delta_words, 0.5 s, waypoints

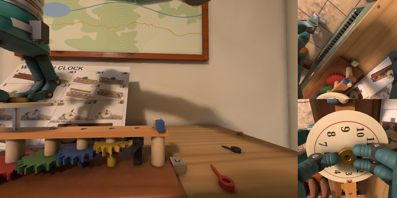R -220 2 165, 0 100 1, -4 -1 100, 18, tips 0 -20 130, 12 15 131, -12 16 131. L -402 -42 53, -1 100 0, -64 0 77, 126, tips 0 75 146, 12 -74 147, -12 -74 147. Base. Camera 123, 0 -2 100, 100 0 0

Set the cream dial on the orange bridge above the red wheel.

R down 11 close 14t500504499i500497499m500498498 L right 0t500500500i500500500m500501500
